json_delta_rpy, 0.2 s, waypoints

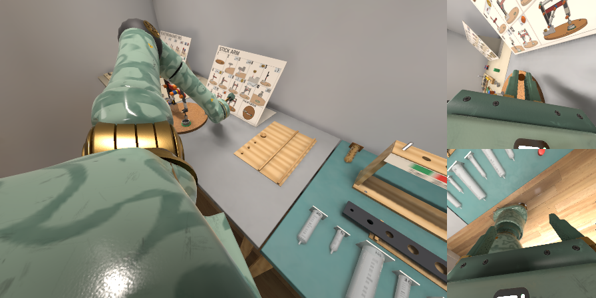R 346 -222 254, 0 0 -100, 0 -100 0, 110. L 380 720 76, 19 90 -38, 17 -42 -89, 14. Base. Head 66 46. Camera 160 74 458, 28 64 -72, 91 -41 0

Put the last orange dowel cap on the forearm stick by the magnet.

{"right": {"position": {"x": -0.2, "y": -0.1, "z": 0.0}, "rotation": {"roll": 0.1, "pitch": -0.2, "yaw": 0.0}}, "left": {"position": {"x": -34.6, "y": -28.4, "z": 10.0}, "rotation": {"roll": 11.3, "pitch": 22.2, "yaw": -18.0}, "grip": 0.00}, "base": {"forward": -0.1, "left": -0.1, "turn_left": 0.0}, "head": {"pan": -0.5, "tilt": 0.3}}
